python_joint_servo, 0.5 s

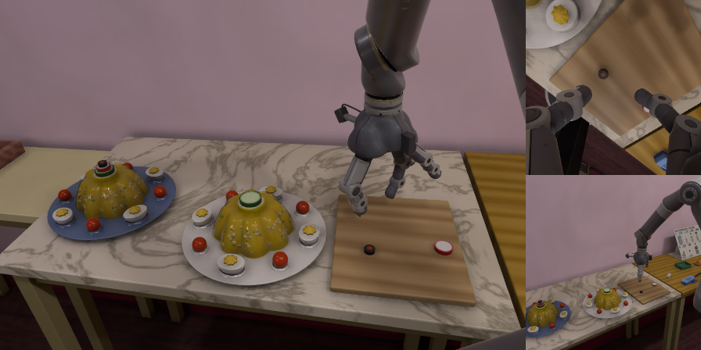R joints -21 25 -33 118 5 48 37, 526 -66 136, 2 -3 -100, 30 -95 3, 55, tips 0 -40 176, 30 125 157, 0 38 178, -30 124 157. Torso joints 813. Base. Camera -33 277 592, 82 -19 -53, -27 -96 -7
arm.servo_j([-0.372, 0.435, -0.577, 2.054, 0.095, 0.839, 0.646])
arm.gripper.move(0.055)
arm.move_thumb(0.000, -0.040, 0.176)
arm.move_index(0.030, 0.125, 0.157)
arm.move_middle(0.000, 0.038, 0.178)
arm.move_ring(-0.030, 0.124, 0.157)
torso.move(0.813)
base.move(0.000, 0.000, 0.000)

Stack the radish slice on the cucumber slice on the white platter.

arm.servo_j([-0.162, 0.397, -0.591, 2.167, 0.130, 0.746, 0.420])
arm.gripper.move(0.056)
arm.move_thumb(0.000, -0.040, 0.175)
